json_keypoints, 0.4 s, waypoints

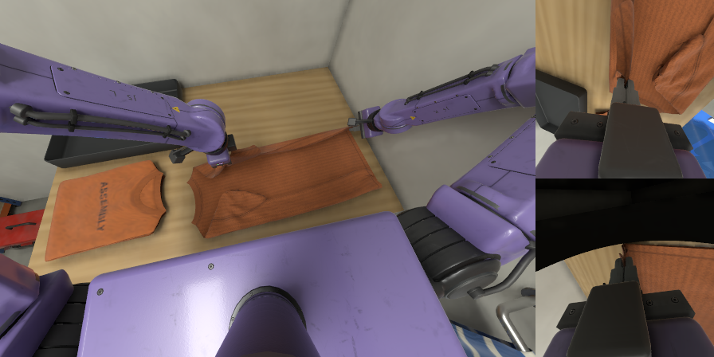R 502 -444 861, 54 0 -84, -84 -6 -54, 6. L 407 59 961, 28 0 -96, -96 -6 -27, 5. Base. Head -12 66. Camera 108 -13 1424, 40 -8 -91, -21 -98 0
{"right": {"points": [436.1, -444.0, 961.2, 512.4, -443.2, 867.6, 490.6, -444.7, 853.5]}, "left": {"points": [373.7, 58.5, 1076.3, 394.8, 58.1, 957.5, 418.7, 59.5, 964.3]}, "base": [0.0, 0.0, 0.000], "head": [-0.208, 1.153]}

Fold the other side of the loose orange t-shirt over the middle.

{"right": {"points": [428.2, -443.6, 956.4, 508.7, -442.3, 866.4, 486.5, -443.8, 850.7]}, "left": {"points": [328.3, 56.1, 1036.3, 348.6, 55.4, 917.3, 373.9, 56.9, 924.5]}, "base": [-0.2, 0.0, 0.000], "head": [-0.202, 1.140]}
